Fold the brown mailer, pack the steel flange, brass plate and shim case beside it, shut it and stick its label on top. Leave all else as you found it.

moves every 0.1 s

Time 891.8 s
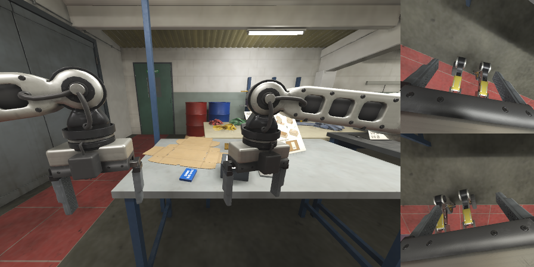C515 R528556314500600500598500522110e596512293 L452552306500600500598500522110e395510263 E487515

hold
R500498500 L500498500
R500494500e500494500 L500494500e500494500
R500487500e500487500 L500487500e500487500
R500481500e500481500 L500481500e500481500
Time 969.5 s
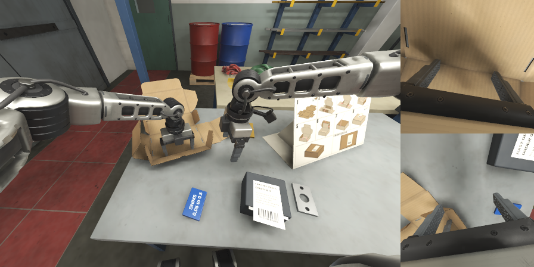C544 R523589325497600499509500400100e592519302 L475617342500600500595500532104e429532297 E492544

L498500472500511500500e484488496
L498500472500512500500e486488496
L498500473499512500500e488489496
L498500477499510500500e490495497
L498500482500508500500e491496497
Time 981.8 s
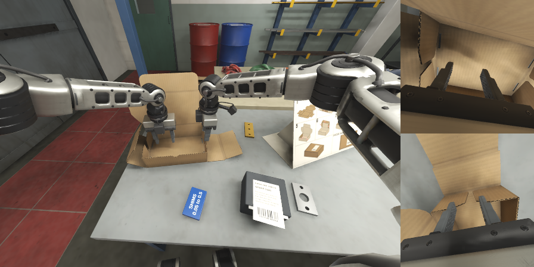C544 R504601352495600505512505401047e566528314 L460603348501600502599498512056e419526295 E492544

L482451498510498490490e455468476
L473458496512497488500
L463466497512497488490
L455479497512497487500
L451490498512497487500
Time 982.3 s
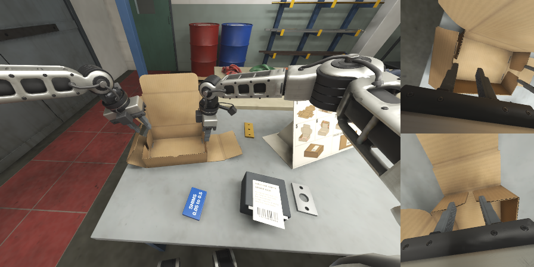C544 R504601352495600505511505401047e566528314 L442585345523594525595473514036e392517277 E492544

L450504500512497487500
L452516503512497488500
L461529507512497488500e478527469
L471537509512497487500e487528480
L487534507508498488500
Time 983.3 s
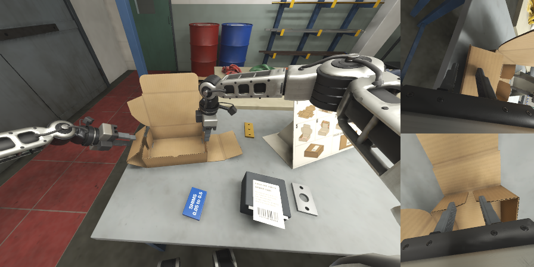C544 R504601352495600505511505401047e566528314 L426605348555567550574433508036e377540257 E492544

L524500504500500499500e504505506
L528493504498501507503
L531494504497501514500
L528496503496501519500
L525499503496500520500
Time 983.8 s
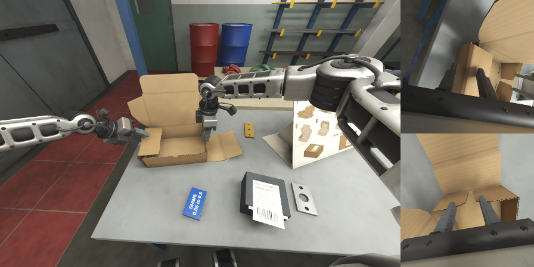C544 R504601352495600505511505401047e566528314 L440601350542577547585448509039e381534266 E492544

L523501503497500520503
L520502504498500518500
L516502504498500515500
L510501503499499509500
hold
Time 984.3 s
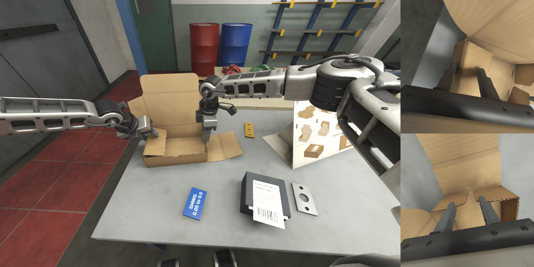C544 R504601352495600505511505401047e566528314 L447601351520587545595472512043e391525278 E492544

hold
hold
R502517499498500499495 L505506502499501506500
R502518499 L505512502498502514497
L503517501498501517500e525494520
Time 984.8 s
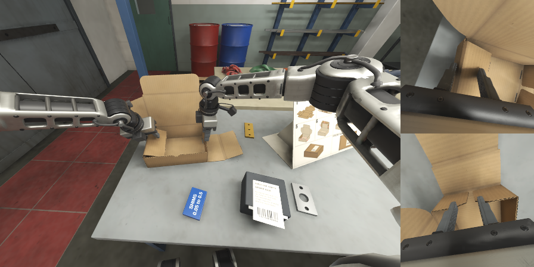C544 R504601353495600505511506401041e566528314 L447602351508589545598485512042e395524281 E492544

L501523501498501515496e523500518
L500532501497501512500
L498540500496500509495
L496547500
R500504505499500500500 L500504505499500499500
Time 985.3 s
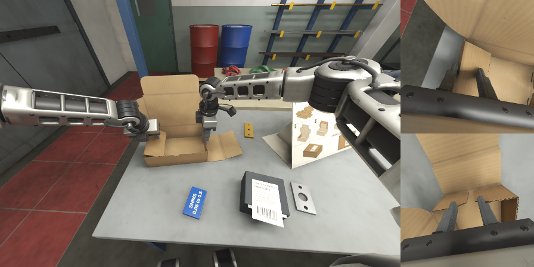C543 R504602354494600506511507401041e566529315 L447602352498588547599496511038e399522286 E492544

L500504505498500499500
hold
R500505498 L499504498
R499505499
L498504499499499500503
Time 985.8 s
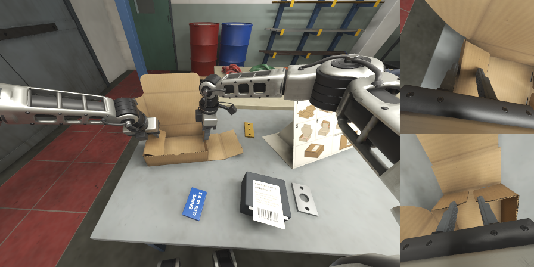C544 R504601353494600505511506401042e566528313 L447601352499589546599495511036e399521284 E492544

L499504499499500500503
hold
hold
L500501500
hold
R501507499 L500500500500500498500
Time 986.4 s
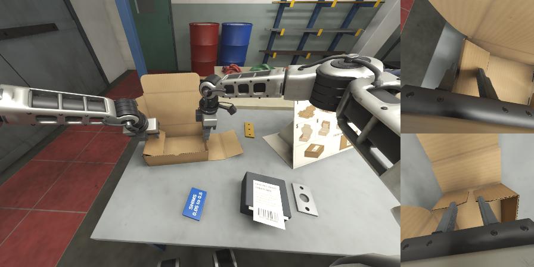C544 R504601353494600505511506401042e566528313 L447602351499589545599495511040e399521284 E492544

R503510499 L501499501499500495500
R504512499 L501498501497500491503
R504512499 L500497502497500490500
L499497502497501488506
L498497501497501485500
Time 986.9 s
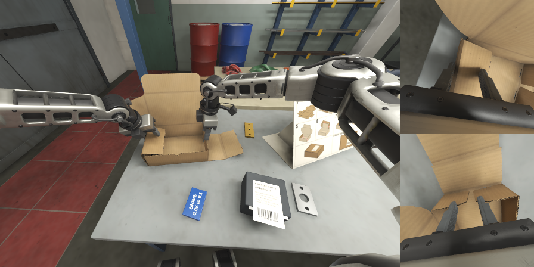C544 R504601354494600506511507401041e567528313 L447601352516590541597478511049e395523281 E492544

R503512499 L496497501497501483505
L496498501497501485500
L501499502498502490505
L509500502498502497500
L514502503497501504503
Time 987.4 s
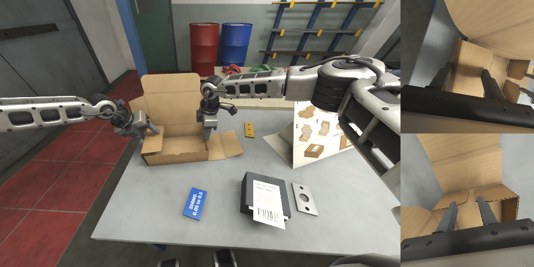C544 R504601354494600506511507401041e567528313 L448600352532588536592462510062e390528276 E492544

L515503502497500510500
L511505502498500514500e523486519
L506507501499500517500e526484519
L505509501499500517500
L504511501498500515500
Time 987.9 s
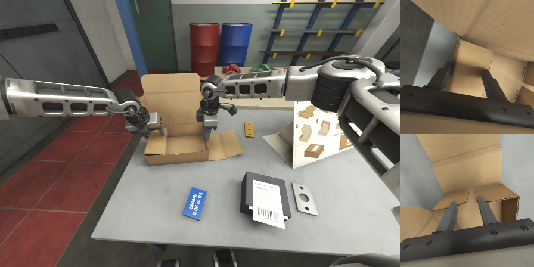C544 R504601354494600506511507401041e567528314 L450602352505594533599490511063e401521286 E492544

L503513501498500512496
L501514501499500508500
L500512500499500503500
L502509500499501500500
hold
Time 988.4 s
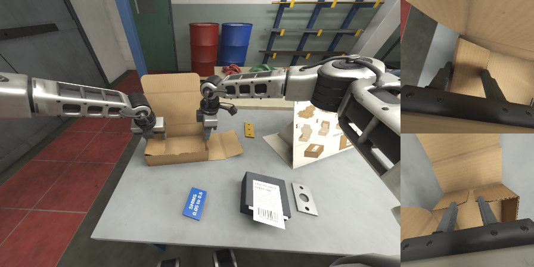C544 R504601354494600506511507401041e567528313 L450606352495595532599502511059e408521290 E492544

hold
L502503501500500499500
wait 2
L499508500501500499500
L497513499502500499492
L494516499503500500500
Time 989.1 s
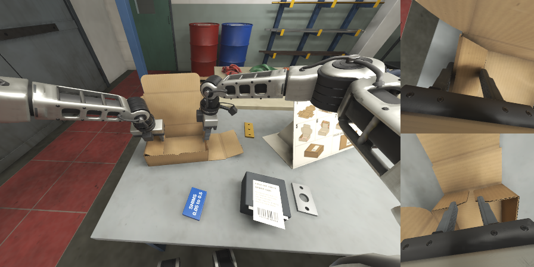C544 R504601354494600506511507401041e567528314 L449608352496594534599501511052e407522289 E492544

L494517499503500500490
R502512498 L491517499504499501500e491512496
L493514499504500501500e491514496
L495509500503500501500e494509497
Le498504499
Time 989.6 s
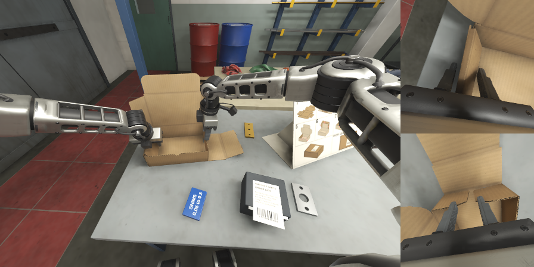C544 R504602354494600506511507401041e567529313 L446615351494592540599501512042e404528288 E492544

hold
L500501501500500500488
hold
hold
hold
L498500502500500500470
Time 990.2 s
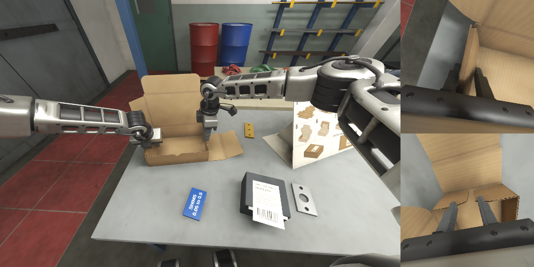C544 R504602354494600506511507401041e567528313 L446615351494591540599501512030e403528288 E492544

L495498502
R502512498 L495497501501500500500
L494497501
hold
R502512498 L494499502
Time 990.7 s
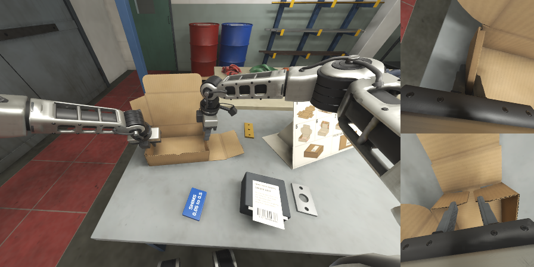C544 R504602353493600506511507401041e567528313 L445614351494591540599501512008e402527287 E492544

hold
hold
hold
R503490496 L496506502
R505470493499498498500 L496512502
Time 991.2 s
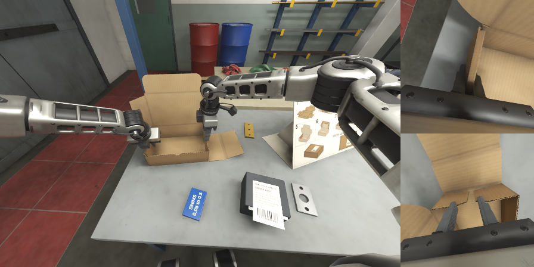C544 R505601352494600505511506401042e567527313 L444615351495591540599500511008e402528286 E492544

R517466492503487498500 L498510501501499501500
R531479492506476498500 L499510499
R540492494508471497500
R541497497508469497494
R540503499508469497500
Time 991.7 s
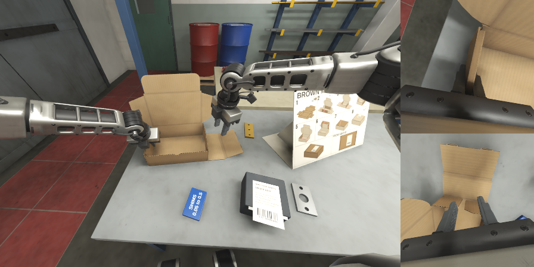C544 R520590349494599514550515414036e585521307 L444615352495591540599500511008e402528287 E492544

R540508501507469497495
R539513503507469497500
R537517505508470497494
R535521506508470497500e526507479
R532525506508469497495
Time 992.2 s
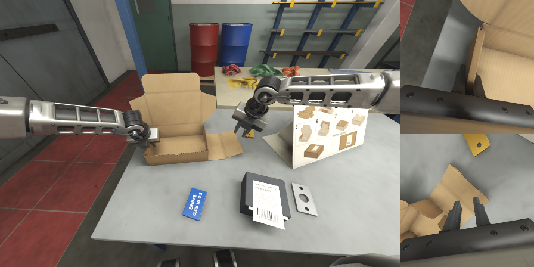C544 R541597350488596524588521457025e603525295 L444615352495591540599500511008e402528287 E492544

R529527507508469497500
R526528507507471497500
R516519505505482498500
hold
hold
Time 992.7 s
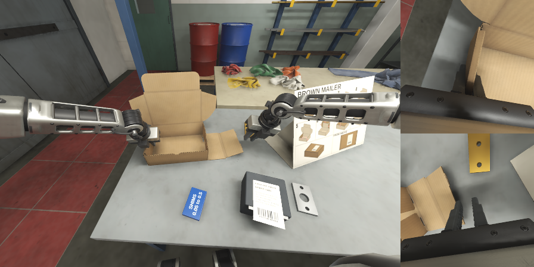C544 R551607352481594528598521496020e609530289 L444614352495591540599500511008e401528286 E492544

R500500501
R499503502500500500480
R493518506499499501500
R486532509499498503500
R482527507499498504500
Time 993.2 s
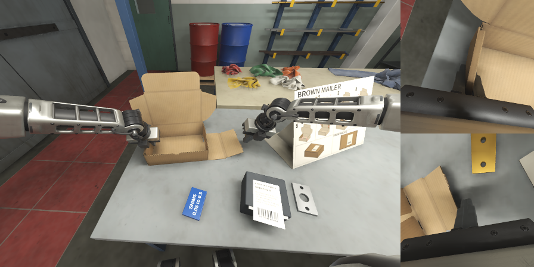C544 R548613354479594527597522497000e606532293 L444614352495591541599500511008e402528286 E492544

R482511502499500504500
R485496499500500505500
R488489499500500505500
R484485498499500504500
R479483499499499503514 L499510499
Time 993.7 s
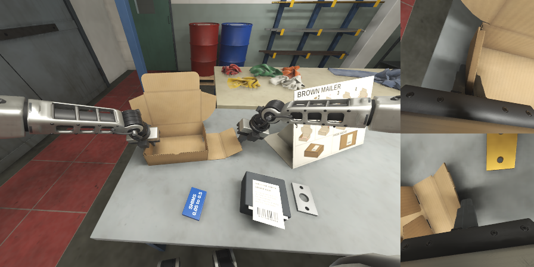C544 R541612355472592527596529497000e604533294 L443614352495591541599500511008e401528286 E492544

R477484499499499504500
R479487499499500504528e495494505
R479488500498500505500e494494506
R477490501498499505512
R476490502499499506500 L500510499
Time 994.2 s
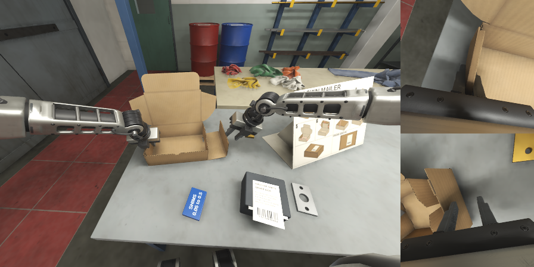C544 R531605354465591524593537497040e601531297 L443615352495591541599500512008e402528287 E492544

R472489502499498507505
R466488503500496509500
R461489504500494511500
R460492505501493512500
R461495505502493513500
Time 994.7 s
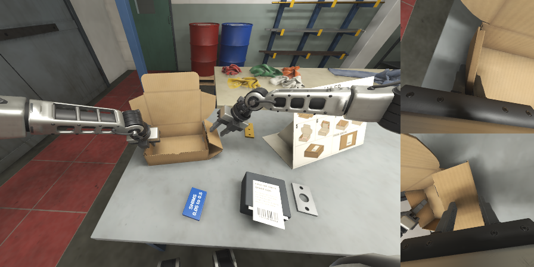C544 R513599355448583520585552505044e596534301 L443615352495591541599500512008e402528287 E492544

R464500504501495512500
R465508501499497510504
R473516501500499502500 L503510500
R484522504502501492506e478495513
R491523508504502486500e477486513
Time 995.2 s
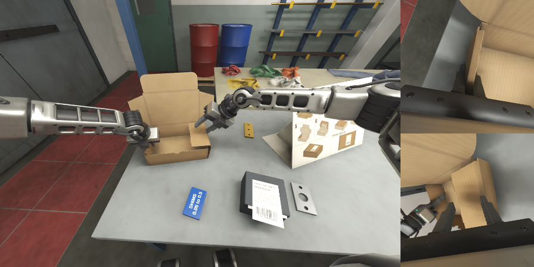C544 R499594356441578520581558510051e589535307 L443615353494591541599501514009e402529288 E492544

R493523510505502486507
R495520509505502486500
R496519509505502486503
R497520509505501485500
R498521507503500485503
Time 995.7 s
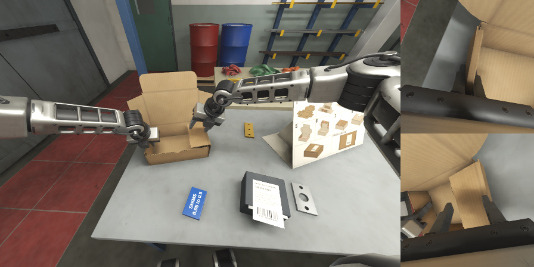C544 R496596357465589528594533510059e576526312 L442615353493591541599501515009e402528288 E492544

R499521507503500484500
R499522507503500485500
R500524507503499486500
R501526507502499488500
R503528507502499492497
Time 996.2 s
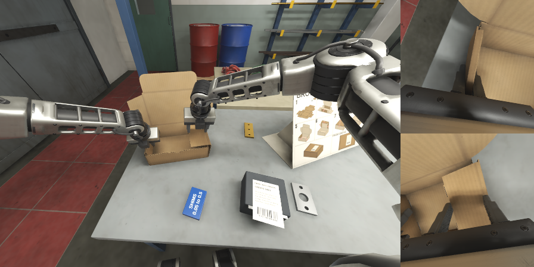C544 R495599358493595531599504510062e561522315 L443615353493591541599501515009e402528288 E492544

R504530507501499496500
R507533507501498500500
R509538507501498502492
R512543508502498504500
R500504504499500500500 L500504504499500500500
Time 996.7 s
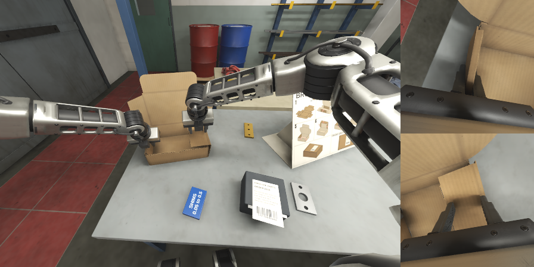C543 R496599359500593537599497510052e558522316 L443615353493591541599501515009e403529289 E492544

hold
hold
hold
hold
R507506501499496503500 L500508499
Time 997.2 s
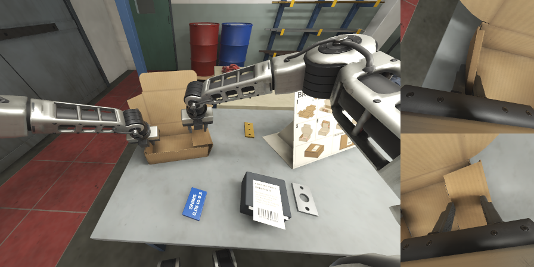C544 R496599358501594534599495510051e557521314 L442614353493591541599500516009e402528287 E492544

R514507502499494505473 L500512498
R520502505499496502500 L500513498
R518497507498498501520
R516497508497499507500
R514500507497500514532
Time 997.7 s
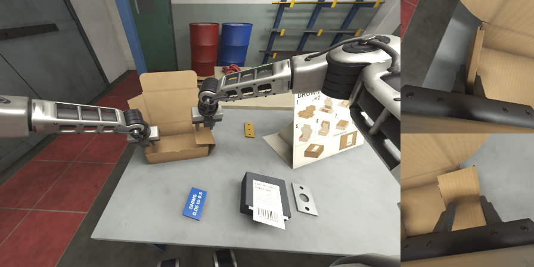C544 R503597360492594532599503516050e569521312 L443615353493591541599500516008e402528287 E492544

R509506506497500518500
R501508505497500519500
R498509504497500518500
R495509505497500517500
R489509504498500513500
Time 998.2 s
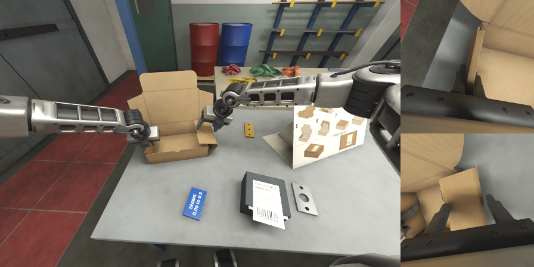C544 R504601362461588527592536516074e582530309 L442615353493591541599500516008e402528287 E492544

R482509503499501507484
R478508501500501497500
R479508499501500490495
R486504499501500492500
hold
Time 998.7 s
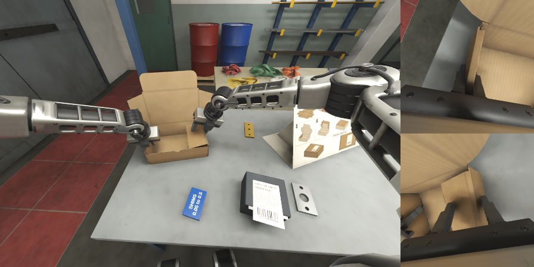C544 R496603362465589527593532515054e574531312 L442615353493591541599500516008e402528287 E492544

hold
hold
R495503500501499493500e485493504
R494504500502499485500e473488506
R494505500503500482503e467487506
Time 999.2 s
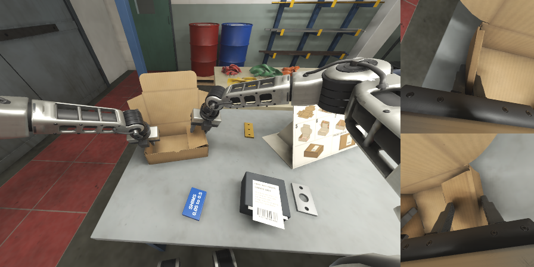C544 R496604362475593529596521516055e568528313 L442615353493591541599500516008e402528287 E492544

R495507500503500483500
R497508500502500487500
R499510501501499493497
R501513501501499497500
R503516501501500500492
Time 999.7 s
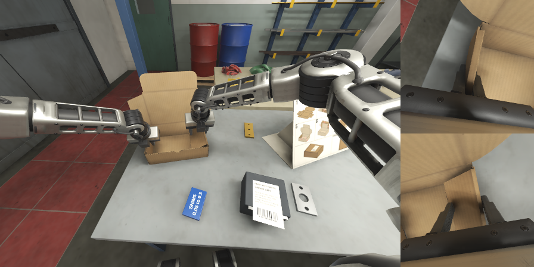C544 R496607362493594533599501516055e558526315 L442615353493591541599500516008e402529287 E492544

R505516501503500501500
R505516501504500501491
R506515502504500501500
R505515501504500501500
R505510502
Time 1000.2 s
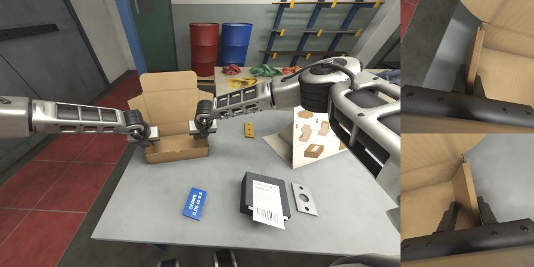C544 R499614362492592539599502516041e561529314 L442615353493591541599500516008e402528287 E492544

hold
R501502502
R500501502500500500489
hold
hold
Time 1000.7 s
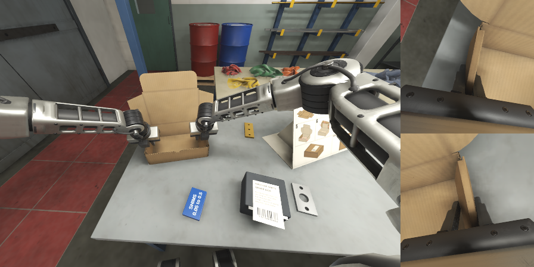C544 R499615362491591540599502516030e561530314 L442615353493591541599500516008e402529287 E492544

hold
R501501502500500500490
R505499503501500500490
R505497502502500500490
R505497503501500500490
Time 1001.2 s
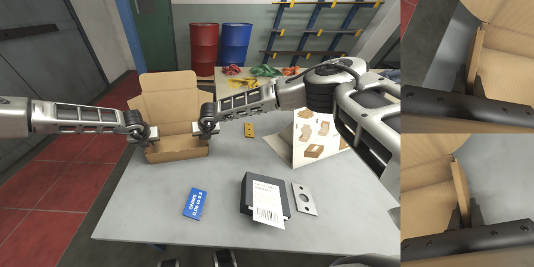C544 R501614362491591541599502517013e563529314 L442615353494591541599500516008e402529287 E492544

R502499502500500500493
R501500502500501499494
R500499501500500500495
R500499502500500501495
hold
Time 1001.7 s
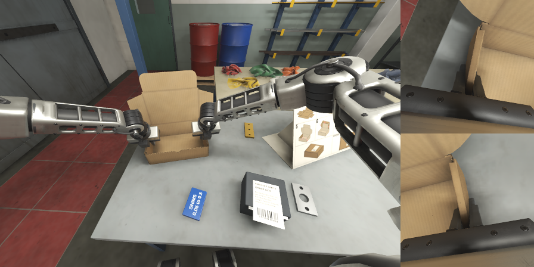C544 R502614363493591541599500516009e563529314 L443615353493591541599500516008e402529287 E492544

R499501502500500502508 L500513498499501501508
R500507502 L499514498
R500514502 L499515499500501501500
R501519502 L499519499499501500508
R501523501499500501508 L499523499
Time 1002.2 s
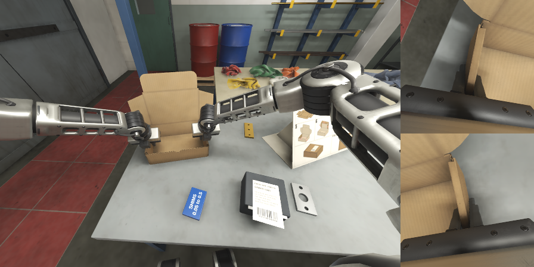C544 R502616364492590542599501517010e562531315 L443617354493591541599500517010e403530288 E492544

R501524500 L499525499
R501525500 L499527499
hold
hold
hold
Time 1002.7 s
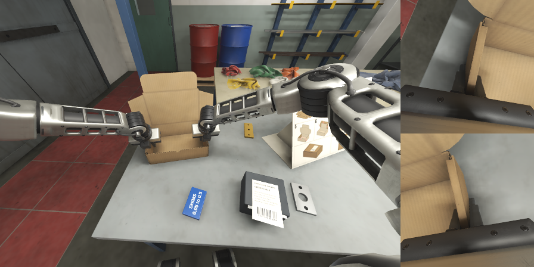C543 R501617364492591541599501516010e562532316 L442617354493591540599500517010e403531289 E492544

R501523501
hold
hold
R501524501 L499526500
R501526501 L499528500
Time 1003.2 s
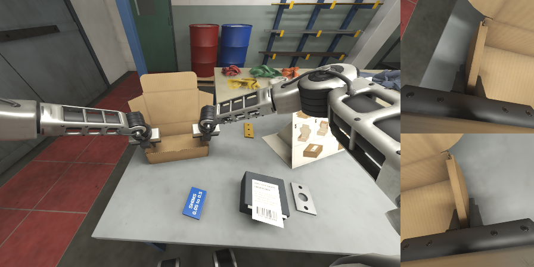C543 R502618364492591541599501516010e562532316 L442618354493591540599500517010e403531289 E492544

R501528501 L499530500
R500530501 L498532500
R500530502 L498533500
hold
hold
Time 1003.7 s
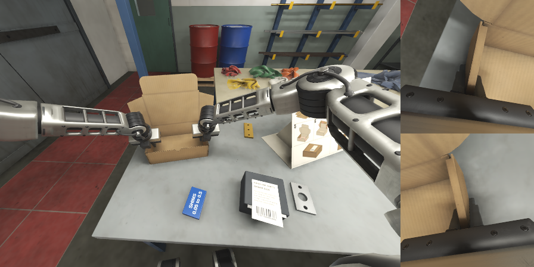C543 R501618365492591540599501516010e561533316 L442618355493591540599500517010e403531290 E492544

R499505505499500500500 L499506505499500500500
hold
R499506505
hold
hold
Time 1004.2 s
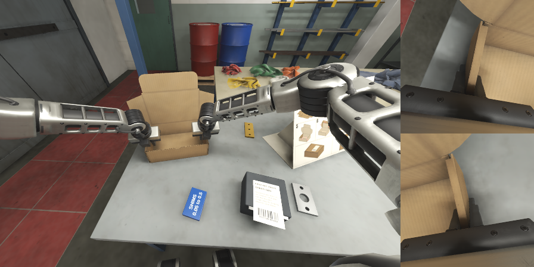C544 R502617364493592538599501516010e561532314 L442617354494592538599500517010e404530288 E492544

R504505494 L504505495
R509505489 L509504490
R513504486 L513504487
R514505484501501501500 L514505486501501500500
R513507485 L513507487
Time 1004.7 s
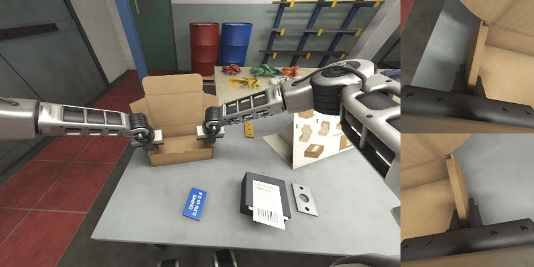C544 R507617358493592539599501515010e567530313 L447617349494592538599500516009e404530288 E492544

R511509487 L511509489
R507510492 L508509493
L504509496
hold
hold
R502509498501500500510 L502509498501500500511
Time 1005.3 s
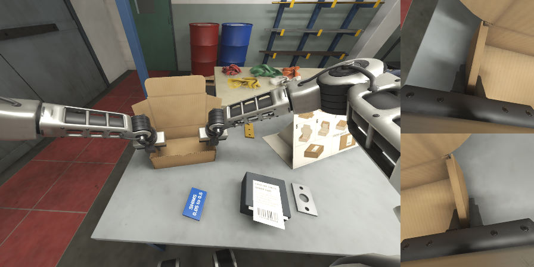C544 R509617356493592538599501515010e570529313 L450617347494592538599500516010e404530288 E492544

hold
hold
hold
R501503498 L501503498
R502492498 L501492498
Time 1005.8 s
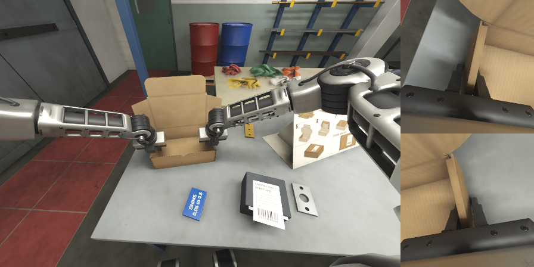C544 R509617355494592538599501515020e570529312 L450617346495593537599499515021e404529288 E492544

R501480500502499500508 L499480499503500502508
R499471501504499500500 L498471501505500501500
R499467501504499500514 L498466501505500501505
R499462501 L499462501
R511470499501501500500 L506460494500500500500
